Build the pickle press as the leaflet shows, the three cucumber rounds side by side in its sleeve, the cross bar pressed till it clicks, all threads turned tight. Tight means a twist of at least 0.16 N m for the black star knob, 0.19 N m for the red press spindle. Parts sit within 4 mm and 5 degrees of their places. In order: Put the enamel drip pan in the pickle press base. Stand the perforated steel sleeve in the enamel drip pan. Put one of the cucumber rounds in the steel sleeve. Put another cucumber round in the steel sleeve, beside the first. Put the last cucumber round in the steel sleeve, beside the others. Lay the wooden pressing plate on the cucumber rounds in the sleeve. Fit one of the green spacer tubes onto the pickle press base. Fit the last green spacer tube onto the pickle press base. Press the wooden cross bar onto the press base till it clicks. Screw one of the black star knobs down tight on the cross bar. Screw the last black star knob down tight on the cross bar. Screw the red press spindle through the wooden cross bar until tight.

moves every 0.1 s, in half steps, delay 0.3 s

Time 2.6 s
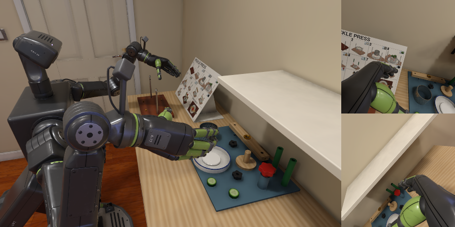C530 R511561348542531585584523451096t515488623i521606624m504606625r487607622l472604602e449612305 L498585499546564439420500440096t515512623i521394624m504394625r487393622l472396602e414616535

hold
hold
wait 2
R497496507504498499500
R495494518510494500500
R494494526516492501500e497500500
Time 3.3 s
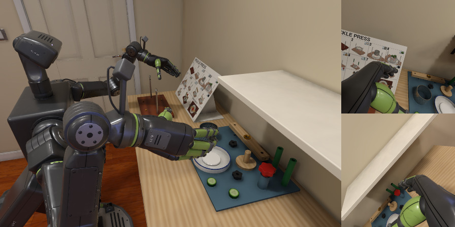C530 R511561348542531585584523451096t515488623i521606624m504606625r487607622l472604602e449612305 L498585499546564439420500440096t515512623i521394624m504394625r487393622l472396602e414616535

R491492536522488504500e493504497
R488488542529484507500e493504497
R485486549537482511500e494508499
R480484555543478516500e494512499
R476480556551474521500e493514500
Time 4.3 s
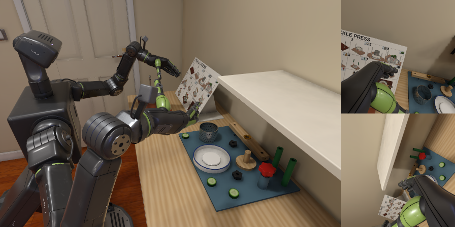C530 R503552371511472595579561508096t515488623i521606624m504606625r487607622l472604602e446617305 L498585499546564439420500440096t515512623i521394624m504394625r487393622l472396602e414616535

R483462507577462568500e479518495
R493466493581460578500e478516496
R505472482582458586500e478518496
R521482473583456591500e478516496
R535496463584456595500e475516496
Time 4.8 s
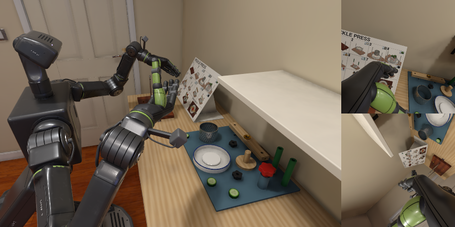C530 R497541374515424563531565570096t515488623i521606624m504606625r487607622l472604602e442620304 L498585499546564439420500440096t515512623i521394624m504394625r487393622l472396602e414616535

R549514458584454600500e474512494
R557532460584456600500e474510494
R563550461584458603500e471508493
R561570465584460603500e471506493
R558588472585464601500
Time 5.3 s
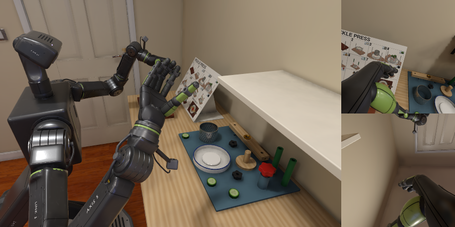C530 R510541363573434518465486592096t515488623i521606624m504606625r487607622l472604602e435624302 L498585499546564439420500440096t515512623i521394624m504394625r487393622l472396602e414616535

R551600479583470598500
R540612484580476598500
R526618492578480594500
R513618498572486589500
R502616503567492585500
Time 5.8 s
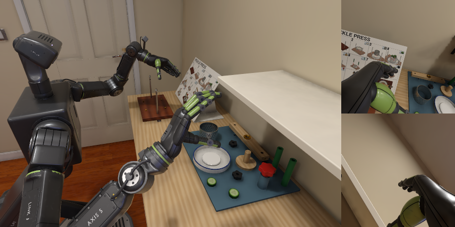C530 R527568355597509524501406534096t515488623i521606624m504606625r487607622l472604602e428625300 L498585499546564439420500440096t515512623i521394624m504394625r487393622l472396602e414616535

R490610507560496580500e478496496
R481604511554498574500e479492495
R474592511548502569500e481490494
R469580512540504560500e484492494
R469566512532504553500e487492495
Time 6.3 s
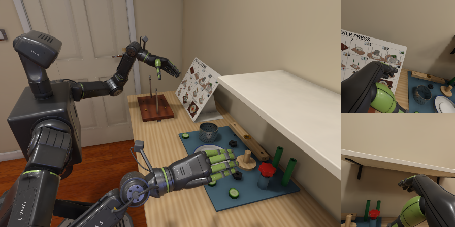C530 R528603356565553555572434479096t515488623i521606624m504606625r487607622l472604602e420625299 L498585499546564439420500440096t515512623i521394624m504394625r487393622l472396602e414616535

R471554511526504545500e488496496
R472540509520504535500e491494497
R477530506514502527500
R486518505510502518500
R492508503
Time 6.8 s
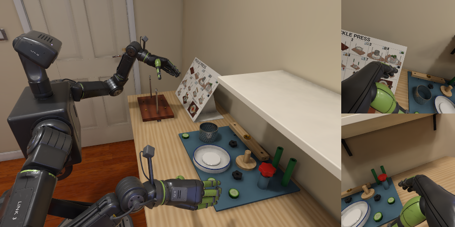C530 R519623359538558572592488462096t515488623i521606624m504606625r487607622l472604602e416623298 L498585499546564439420500440096t515512623i521394624m504394625r487393622l472396602e414616535

hold
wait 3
R497496502
R495494503
hold
hold
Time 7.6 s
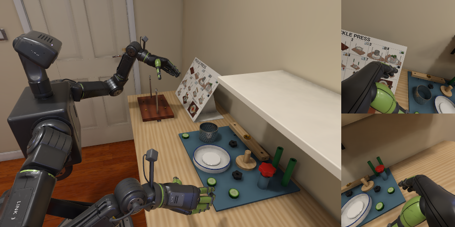C530 R516627360532557575592500461096t515488623i521606624m504606625r487607622l472604602e415623297 L498585499546564439420500440096t515512623i521394624m504394625r487393622l472396602e414616535

hold
B501503503
B505510514
B509518524
B509518524
B505510512
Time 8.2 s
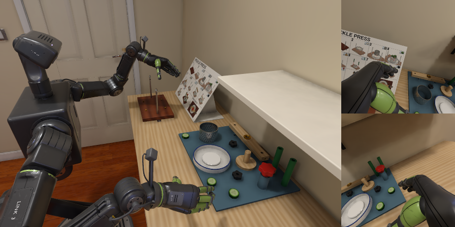C530 R516626361532557576592500461096t515488623i521606624m504606625r487607622l472604602e415623298 L497585500546564439420500440096t515512623i521394624m504394625r487393622l472396602e414616535

hold
hold
hold
hold
hold
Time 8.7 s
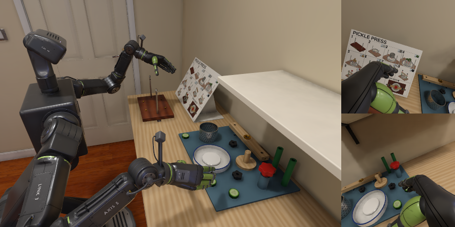C530 R520626378528558577594500466096t515488623i521606624m504606625r487607622l472604602e422623307 L493586516550564441424499435096t515512623i521394624m504394625r487393622l472396602e408616545

hold
hold
hold
hold
hold
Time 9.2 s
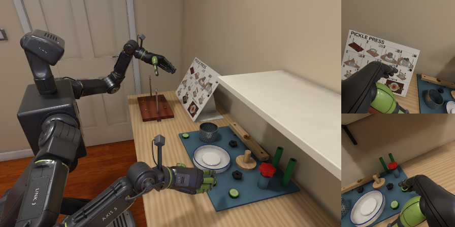C530 R520626376528557577594500466096t515488623i521606624m504606625r487607622l472604602e422623307 L493585514549564441424500435096t515512623i521394624m504394625r487393622l472396602e408616544

Re503520508
Re507540517
Re509548523
Re511550526
R497498500e511550529
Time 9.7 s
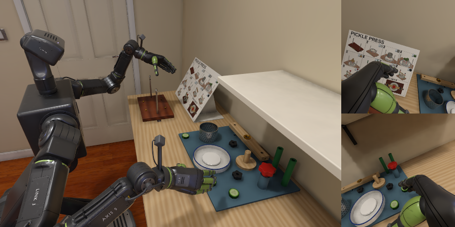C530 R520626376528557577594500466096t515488623i521606624m504606625r487607622l472604602e422625308 L493585513549564441424500435096t515512623i521394624m504394625r487393622l472396602e408616544

Re513552532
Re515550536
Re517550539
R497498502e520548542
Re522546546
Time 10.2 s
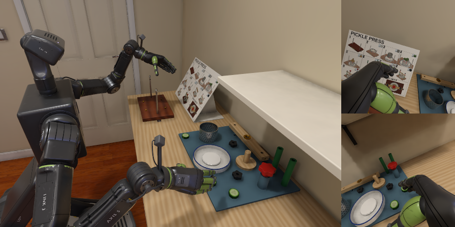C530 R520626376528557577594500466096t515488623i521606624m504606625r487607622l472604602e425639315 L493585513549564441424500435096t515512623i521394624m504394625r487393622l472396602e408616544

R501498504497498500500t500509501i500491501m500490500r500491500l500493504e525532539 L502502496
R509496516491492501500t500512501i500488501m500488500r500488500l500491505e532500512 L514512485
R521494530485486503500t500513501i500486501m500488500r500488500l501491504 L528526471499498498500
R531492542481480504500t500512500i500489500m500488500r500488500l501490504 L542538456
R536490548475476503500t500512500i500489500m500488500r500488500l500492503 L552546445499498498500
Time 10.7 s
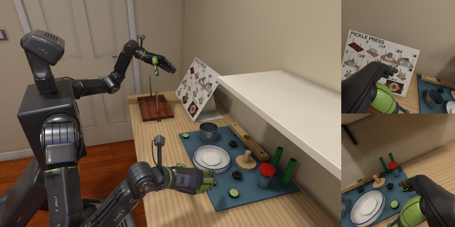C530 R520626376528558577594499467096t515490624i521603625m504604625r487605622l472603603e431651326 L493585513549564441424500435096t515512623i521394624m504394625r487393622l472396602e408617544

R538490551473474504500t500512500i500490500m500488500r500488500l500485502 L556550441498498497500
R537488552473474504500t500512500i500489500m500488500r500488500l500487500 L555550442496498498500
R534490549477476502500t500511500i500488500m500488500r500488500l500490499 L551546447498496497500
R532492546477478502500t500509500i500488500m500488500r500488500l500491499e568450524 L549544448
R533494548476478504500t500509500i500494500m500495500r500495500l500495500e574484553 L550544446498498497500
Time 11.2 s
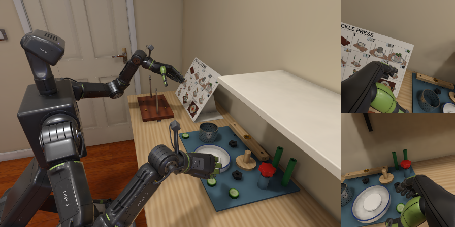C530 R528626387510573567599498486059t515510624i521583626m504584625r488584622l472586610e447635321 L506597501551563441425500434096t515512623i521394624m504394625r487393622l472396602e415623536

R537498552475476503500t500502500i500495500m500495500r500495500l500494500e579498574 L555548442e528514456
R537504557475474503500t500503500e575502587 L558552440498496497500e526500464
R536510558473474504500i500497499m500498499l500498500 L556550441e527500462
R536516558473474504500t501510498i500494499m500497499 L555548442498498497500e529506451
R534524556475474503500t500503500i500498500m500499500 L554550441496498498500
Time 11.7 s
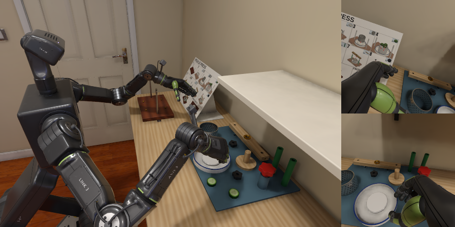C530 R538626399494587549600502509031t515524625i521569626m504570625r488571622l472572609e467624331 L522610485553561441426500433096t515512623i521394624m504394625r487393622l472396602e423628524

R533528555474474501500t501508498i500496499m500497500 L552546445
R536532555472474502500t499497501i500503501m500501501 L548544447499496498500
R537532557473474504500i500503500 L541534457e524488457
R534534556475474503500 L528524471499498498500e517482479
R532532556475474503500 L512510489e509488491
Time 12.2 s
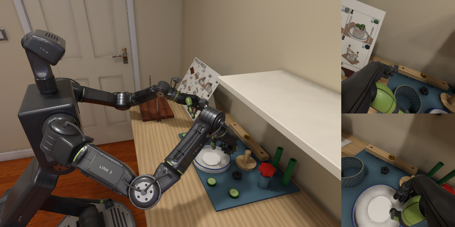C530 R548632414481596522594511533021t516529624i521564625m504566625r488568622l472570609e483621353 L539624469555559441427500431096t515512623i521394624m504394625r487393622l472396602e431630511

R531532554477476502500 Le502496496
R525524543480482499500
R516518530486486500500
R506508513
R500502503499498498500
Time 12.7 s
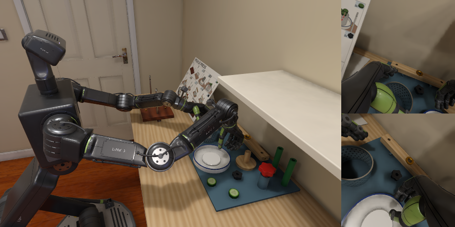C530 R558642428475597492582525551026t515527625i521567625m504567626r488568622l472570609e490611379 L546631462557558441428500430096t515512623i521394624m504394625r487393622l472396602e434627505

hold
R496498501 L497496500
hold
hold
L498496504
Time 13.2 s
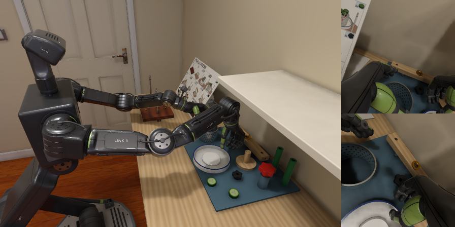C530 R561644431476596484579529554026t515527625i521567625m504567626r488568622l472570609e491607388 L546631462557558441428500430096t515512623i521394624m504394625r487393622l472396602e434627504

R494496502
L497496502
hold
hold
R496512498t500506500i500496501m500494500r500495500l500495500
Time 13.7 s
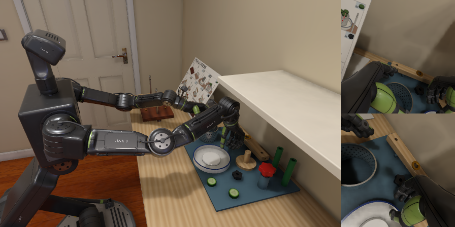C530 R561644432476596484579529554026t515527625i521567625m504567626r488568622l472570609e491607388 L546630462557558441428500430096t515512623i521394624m504394625r487393622l472396602e434627504

R497526495
R497528495t500506500i500495500m500494500r500495500l500495500
R494524499t500505500i500493500m500494500r500495500l500495500
R496512501t500505500i500493500m500494500r500495500l500495500
R497502502t500505500i500494500m500494500r500494500l500495500
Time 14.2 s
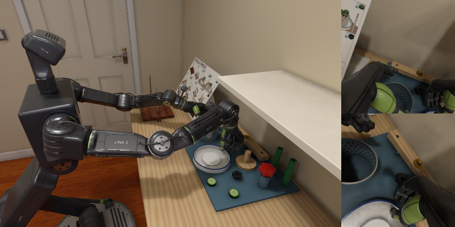C530 R561648431476596484579529554017t515531625i521564626m504562626r488564622l472566609e490609387 L546630462557558441428500430096t515512623i521394624m504394625r487393622l472396602e434627505

Rt500505499i500493499m500494499r500494500l500495500
Rt500505499i500493499m500494499r500494500l500495500
Rt500501500i500497500m500499500r500492500l501493500
Rt502518493i499491496m500496497l501493500
Rt505534482i498483491m501492495
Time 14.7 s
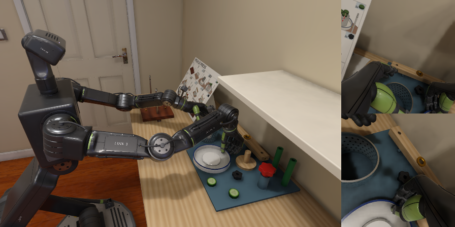C530 R561651431476596484579529554001t515538624i521554626m504554625r488556622l472558609e490611387 L546630462557558441428500430096t515512623i521394624m504394625r487393622l472396602e434627505

R496494501t507544471i498477486m501488493l500498500
R496478501t506542473
R493462497m500487493r501492496l500499500
R479452490500506500500i496476487
R461450483498512501500
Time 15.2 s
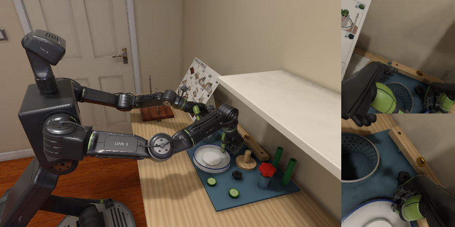C530 R561651431476596484579529554000t516541623i524552625m505553625r487550622l473551609e490611386 L546630462557558441428500430096t515512623i521394624m504394625r487393622l472396602e434627505

R439460472498518501500r501500500
R426476467498520501500i498474486r500502501
R448488475498514501500
Ri498474486r501498499
R497496502
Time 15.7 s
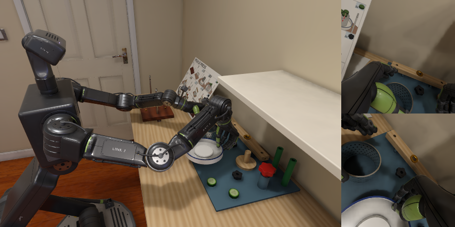C530 R551640426475596486584528546000t515542623i521553625m501551624r488546620l473550609e490613377 L546630462557558441428500430096t515512623i521394624m504394625r487393622l472396602e434627505

hold
R490496500500502503500 L496500501
R460490481500510503500 L496512501e497498507
R430484466500520503500e484518443 L494528502e495500511
R418480460500524500500e480514433 L494534502e493506507
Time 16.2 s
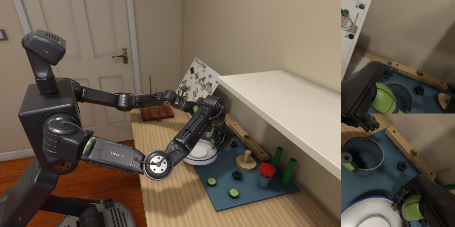C530 R546640424474596487586529541000t515542623i521554625m501551624r488546621l473550609e488616371 L546630462557558441428500430096t515512623i521394624m504394625r487393622l472396602e434627505

R422482464500522500500e481498435 L496534501e494512499
R437486473500518503500e487484443 L497532502e495514496
R453490482498512504500e490480458 L497528502e497514495
R474492491500506503500e495486479 L497516502e498508497
Le500500497
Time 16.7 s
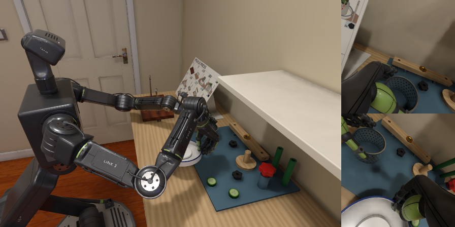C530 R529637416473596492592528526000t515542623i521554625m501551624r488546621l473550609e484619357 L545639462557558441428500430096t515512623i521394624m504394625r487393622l472396602e433629506

R497496500
hold
Rt505540474i498473485m504488493
hold
hold
L497496500
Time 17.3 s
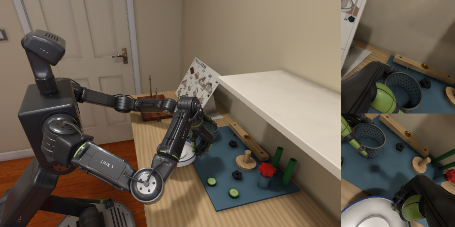C530 R525636414472596494593529522000t515542623i521554625m501551624r488546621l473550609e483616351 L545642462557558441428500430096t515512623i521394624m504394625r487393622l472396602e432631506

hold
R497496500
hold
R498496501
R498496501 Lt500496501i500505501m500505500r500505500l500503502
Rt504540474m504487493r500499500
Li500507501m500505500r500505500l500503502
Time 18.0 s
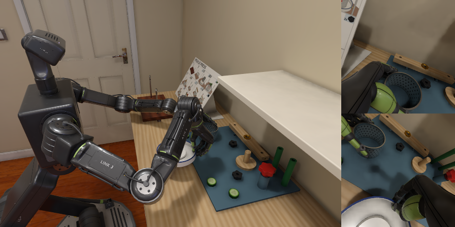C530 R525636414472596494593529522000t515541623i521553625m501551624r488546621l473550609e483616350 L545642462557558441428500430096t515512623i521394624m504394625r487393622l472396602e432631506

Lt500493500i500506500m500505500r500505500l500504502
Rr499500500 Li500503500m500505500r500505500
Lt500499500i500499500m500505500r500505500l500503501
Rr500501500 Lm500501500r500505500
Rm504487492r500502501 Lt500489502i500507501m500502500r500505500l500505502
Lt501478502i500512501m500504500
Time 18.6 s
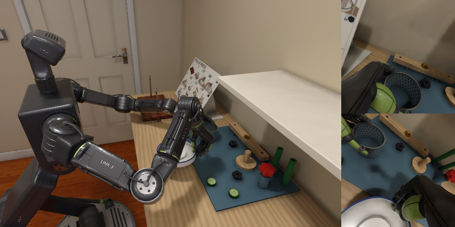C530 R525636414472596494593529522000t515541623i521553625m501551624r488546621l473550609e483616350 L545642462557558441428500430089t515505624i521402625m504402625r488402622l472401605e432631506

Rr501496498 Lt501472501i500514501m500506500r500503500
Lt501474501r500504500
hold
L497486502t500476501
L497466502r500505501
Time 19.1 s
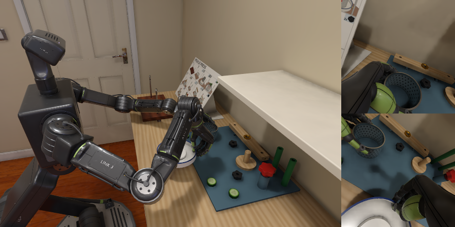C530 R525636414472596494593529522000t515541623i521553625m502551624r488548622l473550609e483616350 L545642462557558441428500430086t515504624i521403625m504402625r487406621l472407607e432631506

L495444506
Ri498473484r500498499 L490428517499498498500
L485420535r501504500e502466530
L478420552500498500500e497464541
Rr501500500 L473426565e489470547
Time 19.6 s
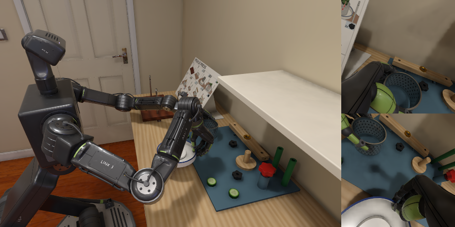C530 R525636414472596494593529522000t515541623i521553625m502551624r488546621l473550609e483616350 L545636463557558441428500430086t515503624i521403625m504402625r487406622l472407608e433628507

L468436573500496500500e481476550
L466452580e473484553
Rt504540474r500497498 L464464588499496498500e469492553
L462478592500496500500e462498554
L462488592500496500500e458502551
